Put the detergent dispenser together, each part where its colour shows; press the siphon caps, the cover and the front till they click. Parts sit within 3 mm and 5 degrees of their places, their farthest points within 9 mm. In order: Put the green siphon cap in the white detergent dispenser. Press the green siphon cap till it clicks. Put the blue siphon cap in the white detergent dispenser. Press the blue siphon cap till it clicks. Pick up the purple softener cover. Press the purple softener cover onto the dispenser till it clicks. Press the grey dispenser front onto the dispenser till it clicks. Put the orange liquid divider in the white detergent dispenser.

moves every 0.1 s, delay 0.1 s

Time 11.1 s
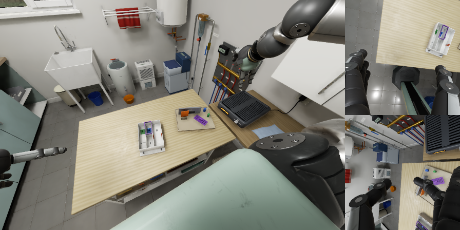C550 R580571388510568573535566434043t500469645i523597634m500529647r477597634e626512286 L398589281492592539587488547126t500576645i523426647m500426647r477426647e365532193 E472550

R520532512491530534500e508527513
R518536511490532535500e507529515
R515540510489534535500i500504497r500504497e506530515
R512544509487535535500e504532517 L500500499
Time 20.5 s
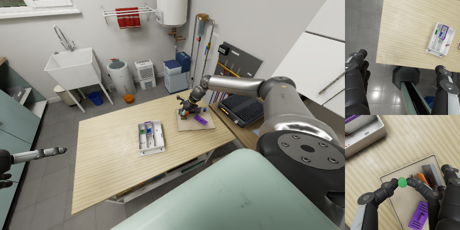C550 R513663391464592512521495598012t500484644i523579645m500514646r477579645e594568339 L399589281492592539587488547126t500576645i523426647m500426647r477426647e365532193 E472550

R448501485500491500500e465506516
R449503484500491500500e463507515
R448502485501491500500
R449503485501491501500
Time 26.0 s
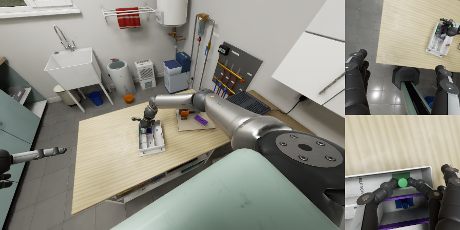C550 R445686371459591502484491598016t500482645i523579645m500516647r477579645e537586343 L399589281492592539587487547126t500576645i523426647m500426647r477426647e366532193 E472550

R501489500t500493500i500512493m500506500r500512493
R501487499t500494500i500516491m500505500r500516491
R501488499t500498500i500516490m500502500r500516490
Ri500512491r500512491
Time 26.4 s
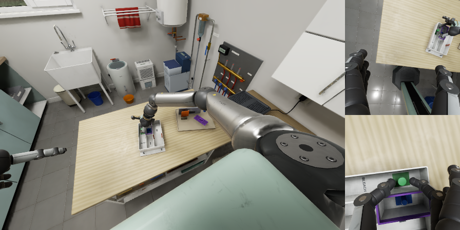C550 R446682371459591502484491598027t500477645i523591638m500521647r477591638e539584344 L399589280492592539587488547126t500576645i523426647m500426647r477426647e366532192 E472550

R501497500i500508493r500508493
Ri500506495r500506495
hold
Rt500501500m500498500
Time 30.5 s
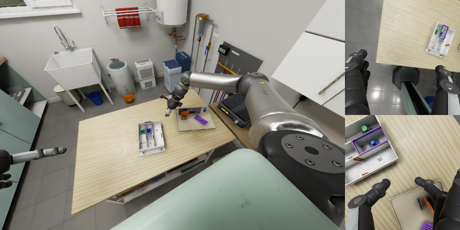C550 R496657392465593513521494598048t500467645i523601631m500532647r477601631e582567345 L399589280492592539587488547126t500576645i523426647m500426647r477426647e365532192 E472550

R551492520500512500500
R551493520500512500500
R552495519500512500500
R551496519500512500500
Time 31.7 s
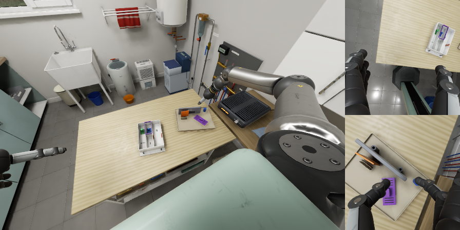C550 R561658419474592530568495573048t500467645i523601631m500532647r477601631e605564332 L399589281492592539587488547126t500576645i523426647m500426647r477426647e365532193 E472550

R524534509501505500500
R515532505
R506525501
R502516499
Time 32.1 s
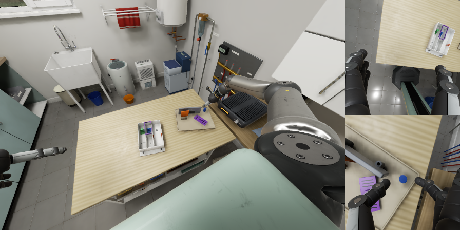C550 R572673424476592532573496568048t500467645i523601631m500532647r477601631e600571334 L398589281492592539587488547126t500576645i523426647m500426647r477426647e365532192 E472550

R500507498
R500501498
hold
R500499499
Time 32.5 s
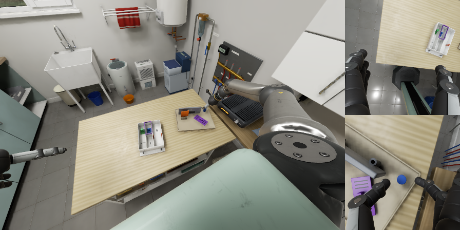C550 R573677424476592532573495568048t500467645i523601631m500532647r477601631e599573335 L399589281492592539587488547126t500576645i523426647m500426647r477426647e365532192 E472550

hold
Rt500502500i500502498m500498500r500502498
R499504499t500505500m500495500
R499509499501500500500
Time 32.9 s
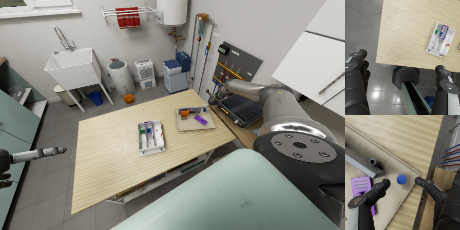C550 R573678424476591532573495568046t500467645i523601631m500531647r477601631e599574335 L399589281492592539587488547126t500576645i523426647m500426647r477426647e365532192 E472550

R499513499t500505500m500495500
R499514499t500505500m500494500
R499513499t500505500m500494500
R500509499t500505500m500494500
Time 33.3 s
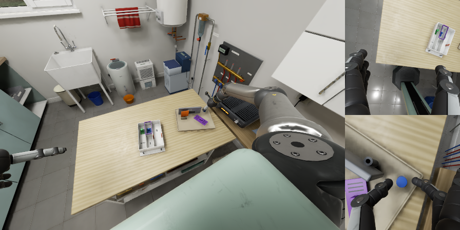C550 R573684424476591533573495568033t500473645i523600631m500524647r477600631e595578335 L399589281492592539587488547126t500576645i523426647m500426647r477426647e365532192 E472550

R500504499t500505500m500494500
R500500499t500505500m500494500
R500499498t500505500m500494500
Rt500505500m500494500
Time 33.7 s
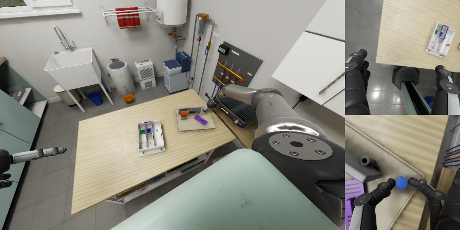C550 R573686424476591533573495568022t500478645i523600631m500518647r477600631e594579336 L399589281492592539587488547126t500576645i523426647m500426647r477426647e365532192 E472550

Rt500502500m500497500
Rt500504499i500501499m500492497r500501499
Rt500509496i500498501m500485493r500498501
Rt500513495i500495504m500480491r500495504
Ri500494505r500494505
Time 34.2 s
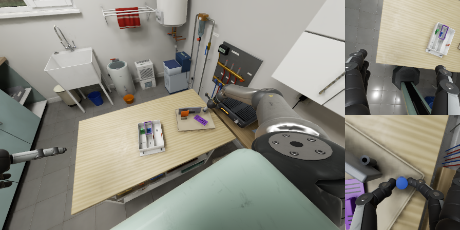C550 R573686424476591533573495568017t500480645i523598633m500515646r477598633e594579336 L399589281492592539587488547126t500576645i523426647m500426647r477426647e365532192 E472550

Rt500513495i500495504m500481492r500495504
Ri500496502r500496502
Ri500497502r500497502
R499498499
R498498498i500495503r500495503
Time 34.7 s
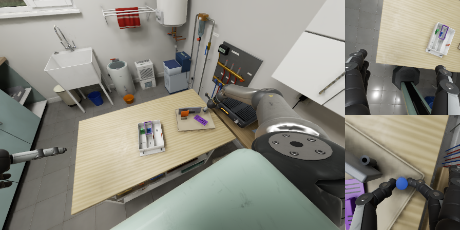C550 R573686424476591533573495568017t500480644i523590639m500515646r477590639e594579336 L399589281492592539587488547126t500576645i523426647m500426647r477426647e365532192 E472550

hold
hold
hold
R500492499i500497501r500497501
R500485499
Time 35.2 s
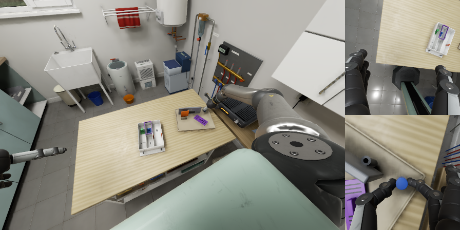C550 R572686424476591533573495568017t500480644i523585642m500515646r477585642e594579335 L399589281492592539587488547126t500576645i523426647m500426647r477426647e365532192 E472550

R499476498i500497501r500497501
R497469497i500496502r500496502
R494459496
R489453494500499500500
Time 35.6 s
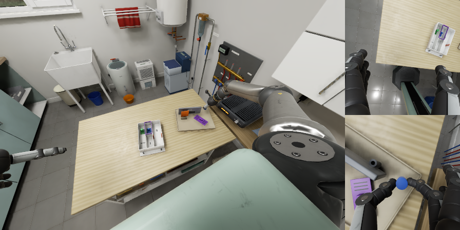C550 R572677424476591533573494568017t500480644i523581643m500515646r477581643e599574334 L399589281492592539587488547126t500576645i523426647m500426647r477426647e365532192 E472550

R482452491499497500500
R475454488499495500500
R467461485499492499500
R462469483498490499500e497488504
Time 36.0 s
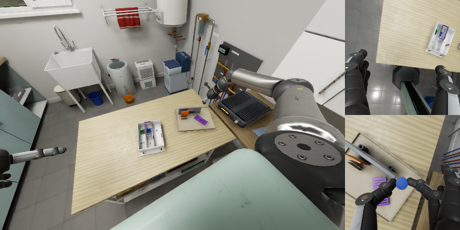C550 R564657421475591532570494571017t500480644i523579645m500515646r477579645e606565331 L398589281492592539587488547126t500576645i523426647m500426647r477426647e365532193 E472550

R457476481498489499500
R454483480499488499500
R452490479499488499500
R451495478499487499500
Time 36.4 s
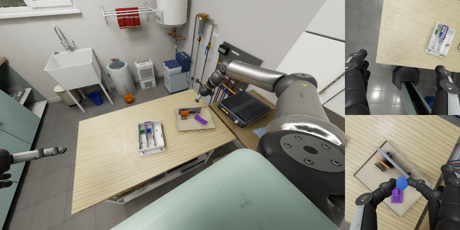C550 R547647413472592526558494581017t500480644i523579645m500515646r477579645e605562333 L399589281492592539587488547126t500576645i523426647m500426647r477426647e365532193 E472550

R451500478499487499500
R452503479499487499500e478503514
R452505479499487500500e476504514
R452507479499488501500e475507513
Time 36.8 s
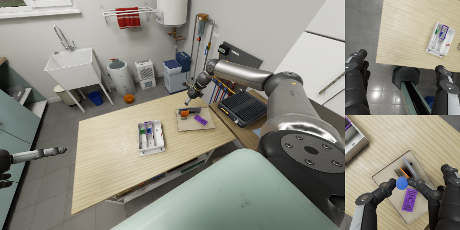C550 R525646404469593519541495591017t500480644i523579645m500515646r477579645e598563338 L399589281492592539587488547126t500576645i523426647m500426647r477426647e365532193 E472550

R453511478499488501500e473509513
R453512479499487500500e471510512
R454512480500488500500e469509512
R454514480500488501500e469509510
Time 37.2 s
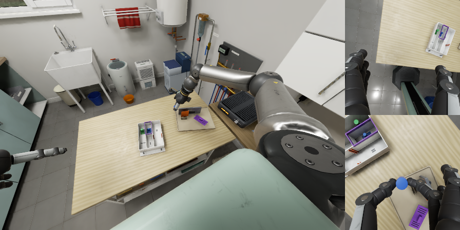C550 R502652394466593511521497598017t500480644i523579645m500515646r477579645e584567344 L399589281492592539587488547126t500576645i523426647m500426647r477426647e365532192 E472550

R454515480500488502500e466510510
R455517479500488502500
R455517480500488502500
R456518480500488501500
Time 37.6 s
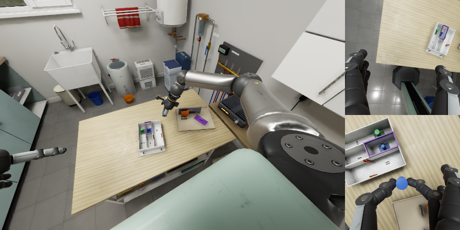C550 R484658387463593505505497600017t500480644i523579645m500515646r477579645e574571347 L399589281492592539587488547126t500576645i523426647m500426647r477426647e365532192 E472550

R457519480501489502500
R460519482501490502500
R467518485500492501500
R473516487500494501500e471507498
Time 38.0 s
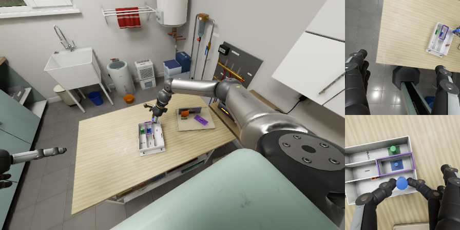C550 R464667377460592498487497599017t500480644i523579645m500515646r477579645e555578347 L399589280492592539587488547126t500576645i523426647m500426647r477426647e365532192 E472550

R483514491
R491511495
hold
R501501499
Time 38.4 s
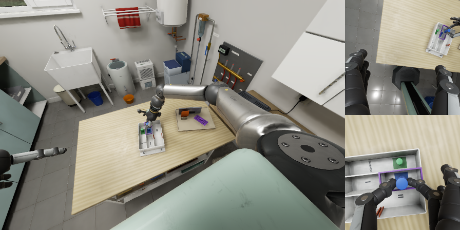C550 R457673374460592496483497599017t500480644i523579645m500515646r477579645e550580347 L399589280492592539587488547126t500576645i523426647m500426647r477426647e366532192 E472550

R502499500
hold
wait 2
R502499500
hold
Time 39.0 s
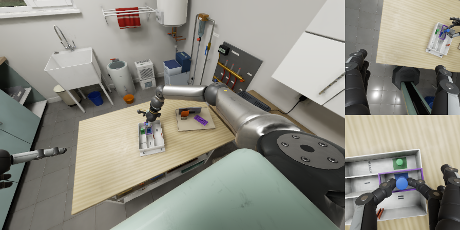C550 R457673374460591497484497599017t500480644i523579645m500515646r477579645e549580347 L399589280492592539587488547126t500576645i523426647m500426647r477426647e365532192 E472550

hold
hold
R502504499
R502509499500499501500
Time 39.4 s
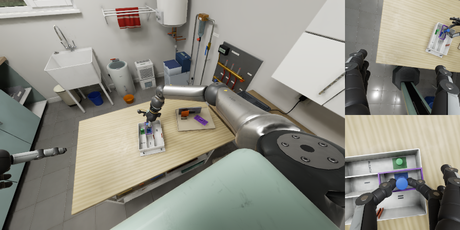C550 R457674375460591497484496599017t500480644i523579645m500515646r477579645e549581347 L399589280492592539587488547126t500576645i523426647m500426647r477426647e365532192 E472550

R502512499
R501513499
R501514499
R501513499500500500500
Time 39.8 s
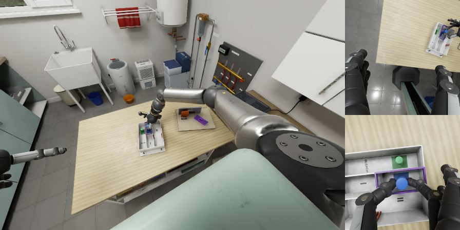C550 R457679374459591496483497598017t500480644i523579645m500515646r477579645e548583346 L399589280492592539587488547126t500576645i523426647m500426647r477426647e365532192 E472550

R501508499
hold
hold
hold
R502503499
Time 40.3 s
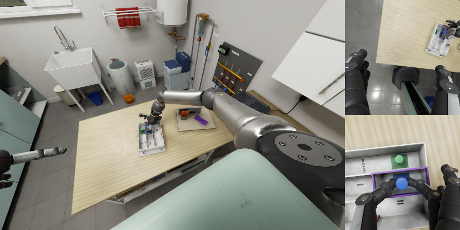C550 R457682374459591496483497598017t500480644i523579645m500515646r477579645e547585345 L399589280492592539587488547126t500576645i523426647m500426647r477426647e365532192 E472550

R502508499
R501509499
R501507500
hold
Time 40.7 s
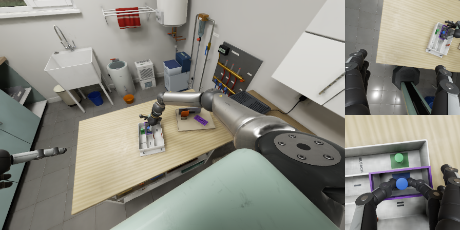C550 R457686374459591496483497598017t500480644i523579645m500515646r477579645e546586344 L399589280492592539587488547126t500576645i523426647m500426647r477426647e365532192 E472550

R501500499
hold
hold
R501500499t500507498i500499500m500491497r500499500
Rt500499500i500501500m500499500r500501500
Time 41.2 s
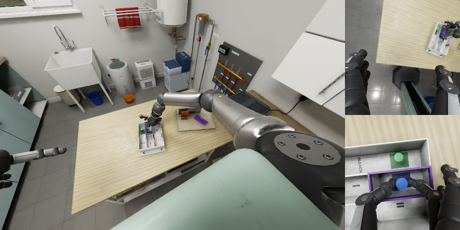C550 R457686374459591496483497598017t500480644i523579645m500515646r477579645e546587344 L399589280492592539587488547126t500576645i523426647m500426647r477426647e365532192 E472550

Ri500501500m500501500r500501500
Rt500499500
Rt500499500i500499500m500501500r500499500
R501497500t500499500
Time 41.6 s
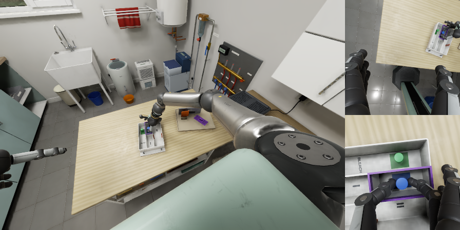C550 R457686374459591496483497598020t500479645i523580645m500517647r477580645e546587344 L399589281492592539587488547126t500576645i523426647m500426647r477426647e365532193 E472550

R501493500t500495500i500501499m500505500r500501499
R501489499t500494500i500513493m500507500r500513493
R501487499i500514492m500506500r500514492
R502488499t500498500i500516490m500503500r500516490
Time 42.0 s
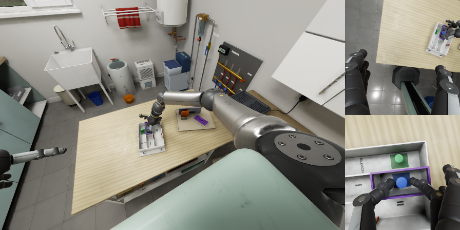C550 R457683374459591496483496598031t500474645i523588640m500523647r477588640e547585345 L399589280492592539587488547126t500576645i523426647m500426647r477426647e365532192 E472550

R502493499t500501500i500512491r500512491
Ri500510492r500510492e496496502
Ri500507494r500507494
hold
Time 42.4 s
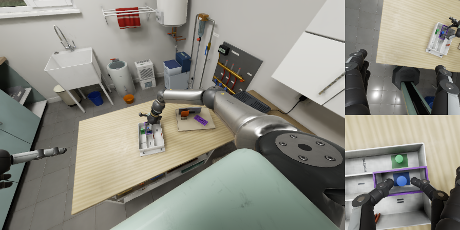C550 R457681374459591496483497598031t500474645i523599632m500524647r477599632e548584345 L399589280492592539587488547126t500576645i523426647m500426647r477426647e365532192 E472550

Rt500501500m500498500
R501499499t500505500m500495500
Rm500495500
R501499499499500500500m500495500
Rt500505500m500495500
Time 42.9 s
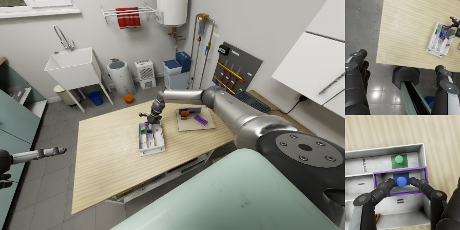C550 R457681374459591496483497598025t500477645i523602629m500520647r477602629e548583345 L399589280492592539587488547126t500576645i523426647m500426647r477426647e365532192 E472550

Rt500505500m500495500
Rm500495500
R501500499t500505500m500494500
Rt500504500m500495500
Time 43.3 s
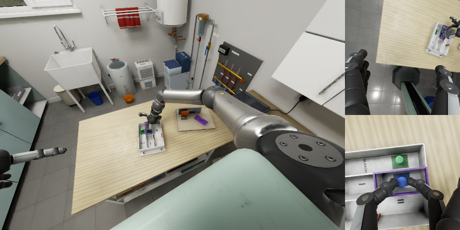C550 R457681374459591495483498598015t500482645i523602629m500515647r477602629e547583345 L399589280492592539587488547126t500576645i523426647m500426647r477426647e366532192 E472550

Rt500504500m500494500
Rt500504500m500494500
Rt500504500m500494500
R502500500t500504500
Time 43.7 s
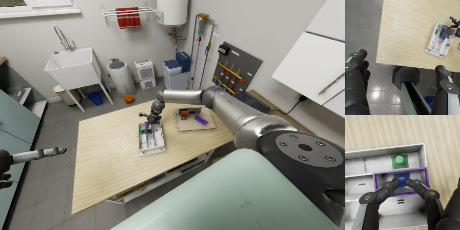C550 R457681374459591495483498598004t500487645i523602629m500509647r477602629e547584345 L399589280492592539587488547126t500576645i523426647m500426647r477426647e365532192 E472550

R502503500t500504500
R501507499t500505500
R502511499
R502515500t500501500m500498499
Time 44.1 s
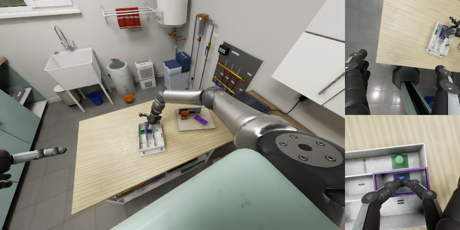C550 R457682374459591495483498598000t500490645i523602629m500505647r477602629e546584346 L399589281492592539587488547126t500576645i523426647m500426647r477426647e365532193 E472550

R502519501t500510495i500498502m500481490r500498502
R502522501t500520489i500495504m500467478r500495504
R502523502t500527484i500494505m500459468r500494505
Rt500526485i500494505r500494505
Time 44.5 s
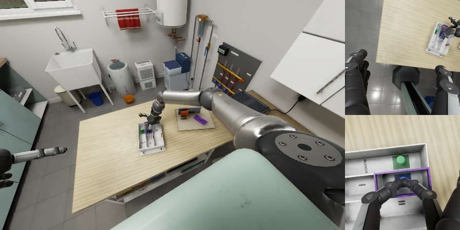C550 R456683376458591494482498598000t500492643i523601631m500503646r477601631e544585347 L398589282492592539588487547126t500576645i523426647m500426647r477426647e364532195 E472550

Ri500494505m500461470r500494505
Ri500493505r500493505
R503520503t500525486m500462471
R503515503t500515492i500499500m500474482r500499500
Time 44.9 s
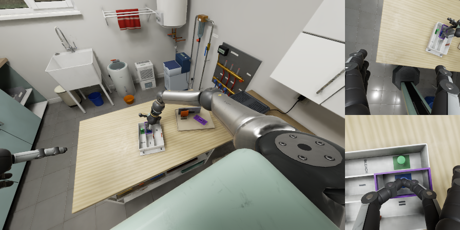C549 R456683376458591494482498598000t500492642i523593637m500503645r477593637e544585347 L398589282492592539587487547126t500576645i523426647m500426647r477426647e364532195 E472550

R503508503t500496500i500507495m500501497r500507495
R505495503t500481502i500511491m500521501r500511491
R509482503502499499500t500479503i500510492m500523502r500510492
R521474504505491499500
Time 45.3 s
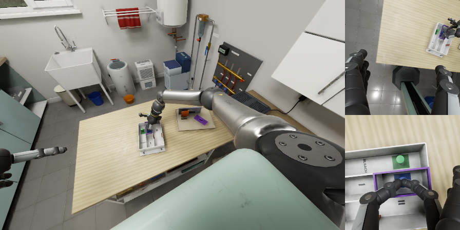C550 R458682375460591494483498599000t500488642i523596634m500506644r477596634e547584346 L398589281492592539587487547126t500576645i523426647m500426647r477426647e365532193 E472550

R537475505508482498500t500491501e527476508
R545481507510477497500e527475507
R546487509511474496500m500502500
R545493510510473495500
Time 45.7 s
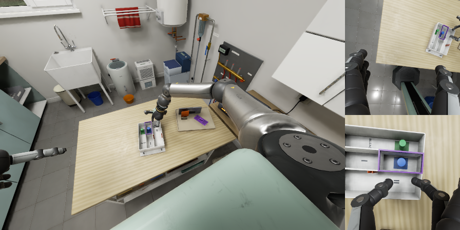C550 R470673377463593496462489592035t500472645i523602629m500525647r477602629e558576348 L399589280492592539587488547126t500576645i523426647m500426647r477426647e365532192 E472550

R544495510509473495500
R542497509508473496500
R543496509508473496500
R545497509508472495500e515484499
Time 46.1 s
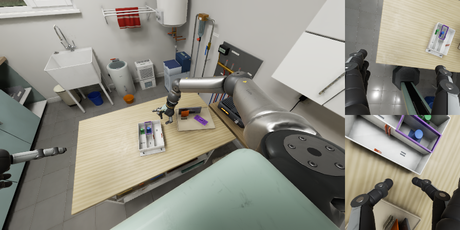C550 R492670382472596496424480562037t500472645i523602629m500526647r477602629e571567348 L399589281492592539587488547126t500576645i523426647m500426647r477426647e365532192 E472550

R545498508508472495500e514485499
R544498509507473496500e513487499
R543499509506473495500
R543500509506472495500
